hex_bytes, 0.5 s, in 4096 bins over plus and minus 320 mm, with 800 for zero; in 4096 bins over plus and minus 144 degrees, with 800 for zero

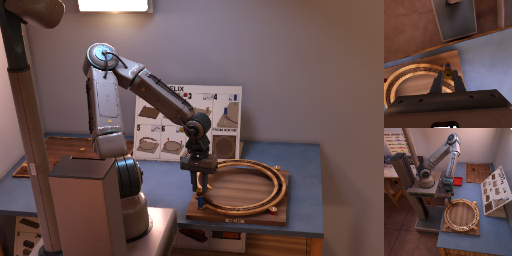R -21 941 1496, -1 100 0, -93 -1 36, 23. Base. Camera 1039, -2 44 90, 100 5 0

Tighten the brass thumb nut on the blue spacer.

7FE8008008008017F1A76800800800
